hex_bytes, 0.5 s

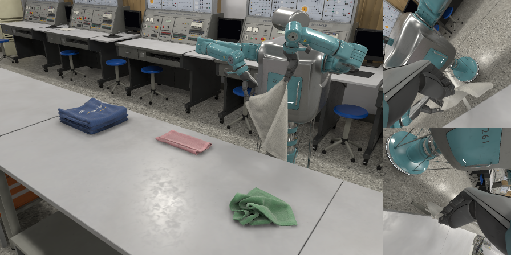R 291 567 1550, -9 75 -65, 91 33 26, 0, tips 16 35 125, 21 51 126, 4 50 127. L 431 427 1435, -28 95 -12, -52 -26 -82, 0, tips 15 -39 125, 21 -49 125, 4 -48 126. Base. Camera 1598, 0 42 91, 100 0 0

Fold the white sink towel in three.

7DC66A6146DD99955BFFF80080080080080080080080080081A7F58507D6737875FFF800800800800800800800800800800800800
